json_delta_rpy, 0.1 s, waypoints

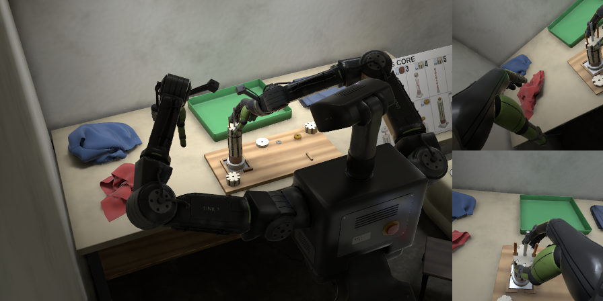R 522 125 183, 15 49 -86, 96 -29 0, 38, tips 16 20 124, 23 73 125, 6 73 125, -10 43 56, -22 42 51. L 378 354 327, 0 0 -100, -100 0 0, 96, tips 15 12 123, 21 -106 124, 4 -106 125, -13 -107 122, -28 -104 102. Base. Camera -787 631 1180, 74 -27 -62, -37 -93 -4

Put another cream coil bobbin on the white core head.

{"right": {"position": {"x": -0.5, "y": -0.4, "z": -3.8}, "rotation": {"roll": -0.1, "pitch": 0.0, "yaw": 0.0}, "grip": 0.25, "thumb": {"thumb_x": 2.9, "thumb_y": 33.9, "thumb_z": -11.0}, "index": {"index_x": -2.2, "index_y": -19.0, "index_z": -5.0}, "middle": {"middle_x": -0.3, "middle_y": -17.4, "middle_z": -6.0}, "ring": {"ring_x": -0.4, "ring_y": -0.4, "ring_z": -0.5}, "little": {"little_x": 0.8, "little_y": -1.0, "little_z": 0.7}}, "left": {"position": {"x": -0.6, "y": 0.4, "z": 0.1}, "rotation": {"roll": 0.1, "pitch": -0.1, "yaw": 0.0}}, "base": {"forward": 0.4, "left": 0.7, "turn_left": 0.0}}
